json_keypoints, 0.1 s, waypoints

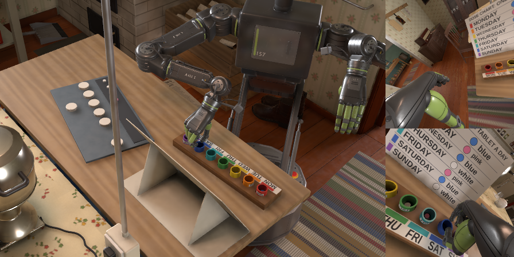R 446 -192 48, 3 -2 -100, 87 -49 4, 7, tips 17 31 107, 18 63 108, 7 43 73, -10 40 64, -21 39 58. L 437 246 285, 0 0 -100, -100 0 0, 96, tips 15 12 123, 21 -106 124, 4 -106 125, -13 -107 122, -28 -104 102. Base. Camera 1689 77 1262, -72 -17 -67, -26 96 4
{"right": {"points": [442.3, -189.1, 168.3, 434.7, -185.5, 47.9, 457.8, -198.3, 48.9], "thumb": [17.4, 31.4, 106.9], "index": [17.7, 62.7, 108.0], "middle": [6.6, 43.1, 73.1], "ring": [-9.6, 40.2, 64.2], "little": [-21.4, 39.1, 58.5]}, "left": {"points": [436.6, 245.6, 404.9, 378.5, 245.8, 284.9, 494.5, 245.9, 284.9], "thumb": [15.1, 12.0, 123.1], "index": [21.1, -105.7, 124.2], "middle": [4.0, -106.2, 125.3], "ring": [-12.5, -106.9, 121.5], "little": [-28.1, -104.4, 102.2]}, "base": [0.0, 0.0, 0.000]}

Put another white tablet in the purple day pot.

{"right": {"points": [440.3, -193.2, 189.2, 432.4, -189.4, 68.7, 456.1, -202.5, 69.8], "index": [17.5, 62.6, 107.9], "middle": [5.8, 43.7, 74.3], "ring": [-9.5, 40.0, 65.6], "little": [-21.1, 39.4, 58.8]}, "left": {"points": [436.2, 245.5, 404.8, 378.0, 245.5, 284.9, 494.0, 245.6, 284.7]}, "base": [0.3, 0.5, 0.001]}
